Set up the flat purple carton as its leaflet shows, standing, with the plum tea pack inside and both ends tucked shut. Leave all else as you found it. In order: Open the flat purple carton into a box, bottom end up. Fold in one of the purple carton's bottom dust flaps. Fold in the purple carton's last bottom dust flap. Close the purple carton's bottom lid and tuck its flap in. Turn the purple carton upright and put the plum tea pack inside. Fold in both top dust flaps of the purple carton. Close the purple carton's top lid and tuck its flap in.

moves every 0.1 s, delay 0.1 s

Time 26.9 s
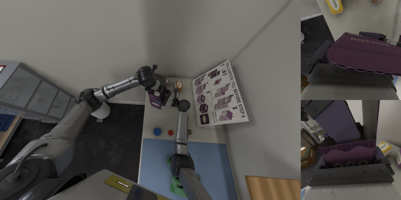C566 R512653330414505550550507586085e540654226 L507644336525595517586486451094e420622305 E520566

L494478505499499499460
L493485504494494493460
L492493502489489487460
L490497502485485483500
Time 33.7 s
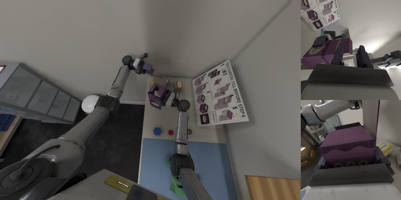C566 R512653330414505550550507586085e540654226 L503624356586482452473405486036e443629300 E520566

L500500501
L500501501
hold
hold
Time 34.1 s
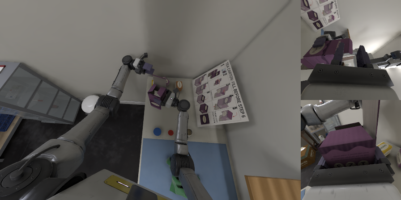C566 R512653330414505550550507586085e540654226 L503624357586482452473405486036e443629300 E520566

hold
L511497493501500499500
L522495486502500498500
L527496482
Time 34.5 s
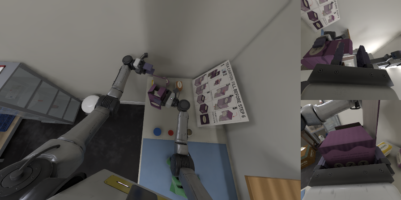C566 R512653330414505550550507586085e540654226 L505623356586482452472405485036e444629299 E520566

L525497483
L516501486501500500500
L508505489502499499500
L502508492503499498500
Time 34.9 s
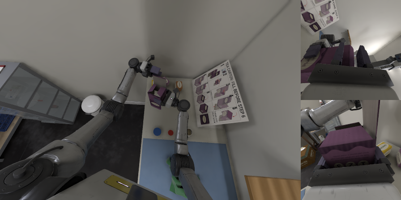C566 R512653330414505550550507586085e540654226 L516623348586482451471406483036e448635293 E520566

L499508493505499497500
L498506494508499496500
L498505494509498495500
L497503494510498494500
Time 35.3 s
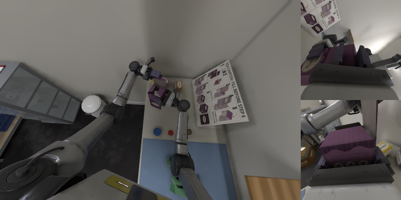C566 R512653330414505550550507586085e540654226 L515625345586482451467409474036e448638290 E520566

L496502493512498493500
L496502492514497492500
L495501491516496491500
L495502490516496491500
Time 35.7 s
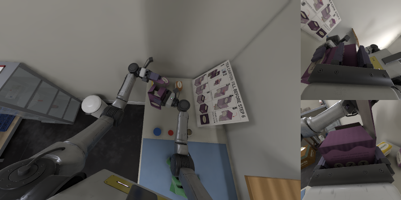C566 R512653330414506550550507586085e540654226 L514626342585482451459418459036e447640288 E520566

L495503490516497491500
L495504490517497491500
L495505490517497491500
L495506490516497491500
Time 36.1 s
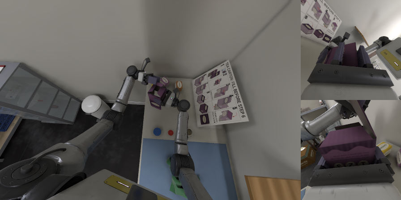C566 R512653330414506550550507586085e540654226 L511627337586482452451441436036e446644282 E520566

L496506491516497491500
L496507491516496491500
L497507491517496491500
L497508492517497491500
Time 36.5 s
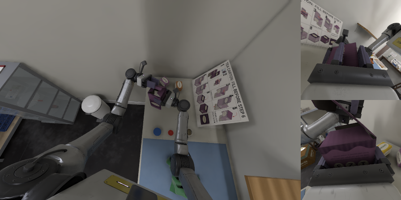C566 R512653330414506550550507586085e540654226 L510629334586482452448462423036e445647279 E520566

L498509493516497491500
L498509493516497491500
L498510493516497492500
L499509495514497493500
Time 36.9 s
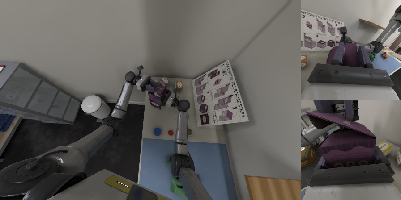C566 R512653330414506550550507586085e540654226 L508633330585482451450494414036e445649274 E520566

L499508497510498494500
L500506498507498496500
L500504499504499498500
L500503499499500501500
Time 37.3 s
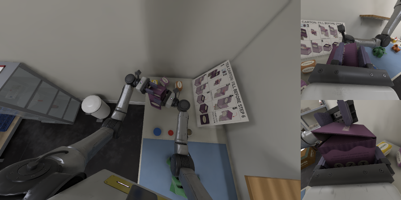C566 R512653330414506550551507586085e540654226 L508636328585482451452510413036e445650273 E520566

L500502499496501503500
L498501497495501503500
L497501495495501503500
L495501492496501503500
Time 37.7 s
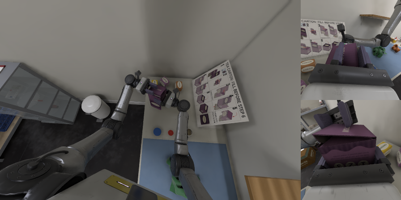C566 R512653330414506550550507586085e540654226 L508636327586482452452506412036e445651271 E520566

L495499491497501502500
L496501493
L498503496500500500500
L499505497502500499500
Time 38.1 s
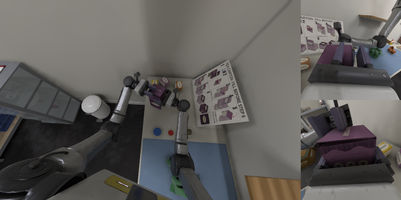C566 R512653330413506550550507586085e540654226 L506636324586482452451502413036e443653268 E520566

L500507498503500498500
L500506499503499498500
L500504499
R500498500500501501500 L500503499501500500500
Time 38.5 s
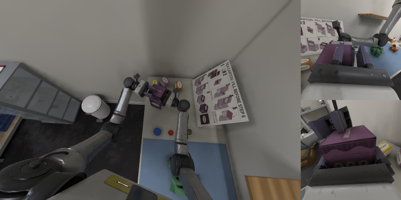C566 R512654330413506550550507586085e540654226 L506638324586482452452507413036e443653268 E520566

L499501500
R500498501 L496497503496501502500
L491493507493501504500
L481490512493501505500e477495513
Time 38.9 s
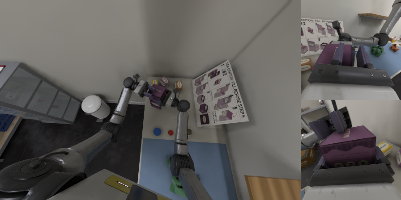C566 R512653330414506550551507586085e540654226 L505638324585481451452506413036e443653268 E520566

L475490514494501504500e471493516
L481494510e483495510
L494498504e496499504
hold
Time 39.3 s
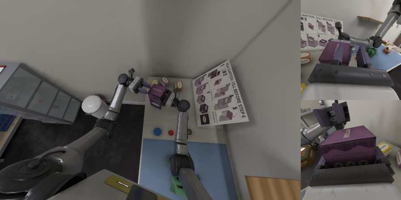C566 R512653330414505550551507586085e540654226 L497634329586482452451496413036e434651273 E520566

hold
hold
hold
L500500499
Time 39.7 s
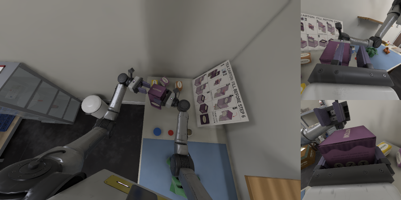C566 R512653330414505550551507586085e540654226 L497634329586482452451497413036e434651273 E520566

L500501498
hold
hold
hold
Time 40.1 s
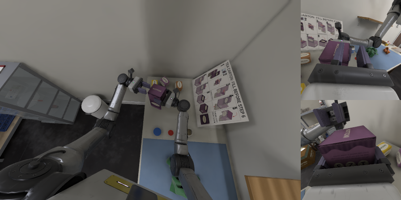C566 R512653330414505550551507586085e540654226 L497634328586482452451497413036e434651273 E520566

hold
Re507500499
Re512501499
hold
hold
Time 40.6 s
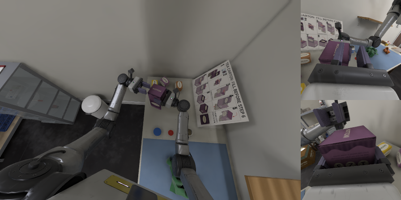C566 R512653330414505550551507586085e543654226 L497634328586482452451497413036e434651273 E520566

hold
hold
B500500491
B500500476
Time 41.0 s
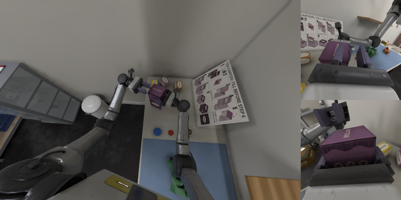C566 R512653330414505550551507586085e543654225 L497634328586482452451497413036e435651273 E520566

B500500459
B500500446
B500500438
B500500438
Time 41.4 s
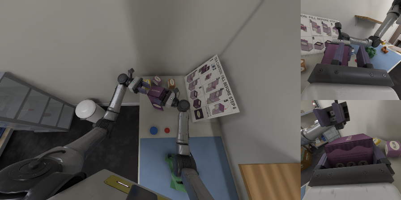C566 R512653330414505550551507586085e544654224 L497634329586482452450497413036e436651274 E520566

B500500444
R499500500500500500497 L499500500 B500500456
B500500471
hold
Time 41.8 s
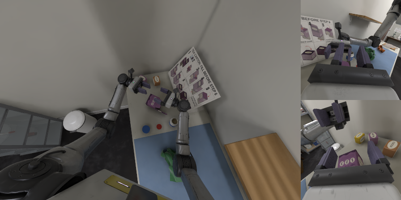C566 R512653330414505550551507586083e543654225 L497634328586482452450497413036e435651273 E520566

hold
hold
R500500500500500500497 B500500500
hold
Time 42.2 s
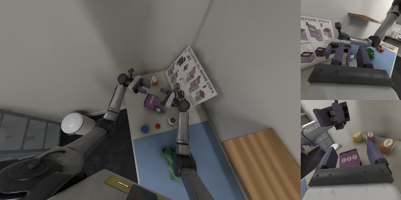C566 R512653330414505550551507586079e543654226 L497634329586482452451497413036e434651273 E520566

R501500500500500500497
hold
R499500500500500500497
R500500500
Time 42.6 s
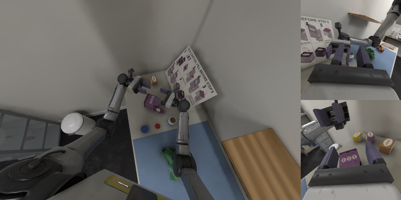C566 R512653330414505550551507586074e543654226 L497634329586482452451497413036e434651273 E520566

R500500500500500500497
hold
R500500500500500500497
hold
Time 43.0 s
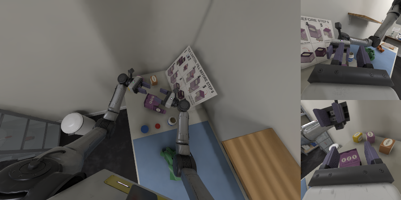C566 R512653330414505550551507586064e543654226 L497634328586482452451497413036e434651273 E520566

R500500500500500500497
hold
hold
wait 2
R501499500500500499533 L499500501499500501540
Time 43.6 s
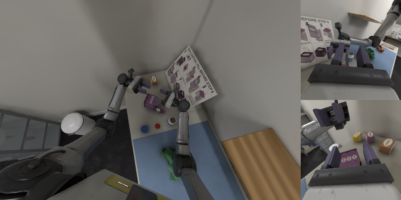C566 R512653330414505550551507586062e543654226 L497634329586482452451497413036e434651273 E520566

R507496498497500493500 L497501503497501507540
R513492495494499486500 L494502507494501514540
R518488493492498480500 L492502512490501520540
R519487492491498477500 L491503514488500525500
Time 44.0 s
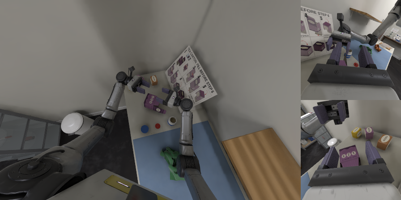C566 R517650328416526548551504586082e551654226 L494635331587494452452479415056e429649277 E520566

R510492490490498474500 L491503518487498528500
R496499489488498472500e516491514 L492504519486497529500
R483509494487497471500e504488522 L493505520485495530500
R475517500487496471500 L494505521485492530500
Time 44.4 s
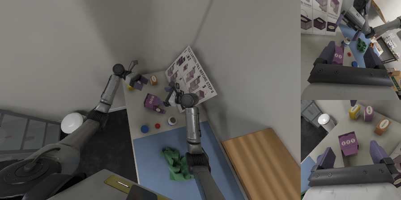C566 R518649324431560539549499587094e559651229 L491637338586519453469448421078e424644284 E520566

R473521504487495471500 L495506522486490530500
R474521506487495472500 L497506522487488529500
R477519508487496474500 L498506522488486528500
R481517510488496476500 L497507522489485528500
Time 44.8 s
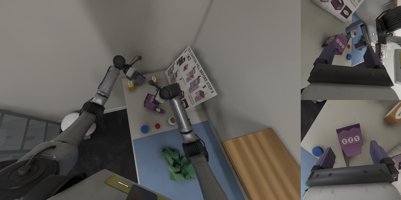C566 R507658326462590520542497591094e555644244 L490639348578548460510427432078e420635293 E520566

R489512513490496480500 L498507521489483527500
R496506514492497485500 L498507521490481527500
R500502509495498492500 L498508521492480526500
R500500502498499497500 L498509521493479525500
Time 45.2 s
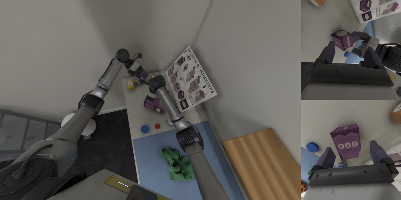C566 R502662332488599505537500593094e547632258 L489643358562572469556432453078e421627300 E520566

R501500499 L498510520495477524500
L498511520496476523500
L498512520498475522500
L498512520499474522500
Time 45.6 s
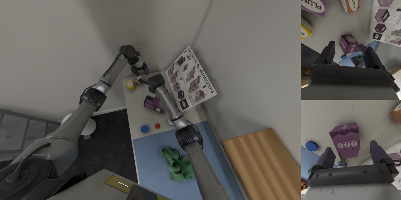C566 R503662332489599504536500593094e546631259 L487647367541589482588456484078e426621306 E520566

L497513518501473521500
L496514517503472520500
L496516516505472518500
L495516515507472517500
